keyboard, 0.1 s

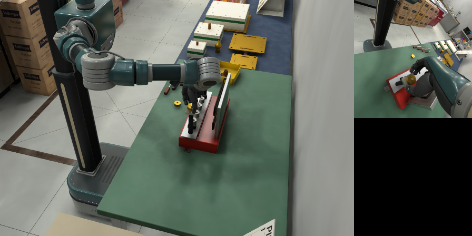R 53 725 923, 1 100 -2, -31 3 95, 38, tips 15 20 124, 24 73 125, 6 74 125, -10 40 63, -22 40 56. Base. Camera 918, 0 65 76, 100 -1 0

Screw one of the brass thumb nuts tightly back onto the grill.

> q12 ring 0 0 1 little 0 0 1
